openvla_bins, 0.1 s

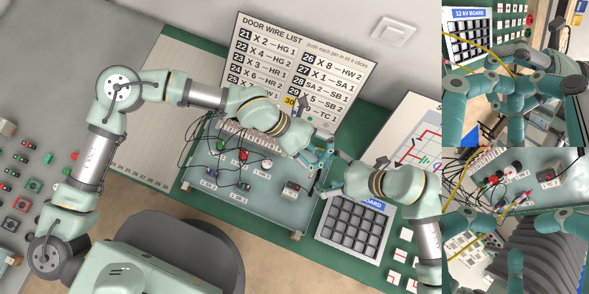R 267 78 941, -54 -1 84, 2 100 3, 44, tips 0 -30 133, 26 15 133, -26 15 133. L 253 25 884, 78 47 42, 63 -53 -57, 0, tips 0 6 134, 6 -4 134, -6 -3 134. Base. Camera 1196, 0 -27 -96

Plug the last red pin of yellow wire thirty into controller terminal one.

128 128 136 123 127 128 56 128 129 128 127 127 128 129 127 128 128 128 128 128 128 128 0 128 128 128 128 128 128 128 128 128 128 128 128
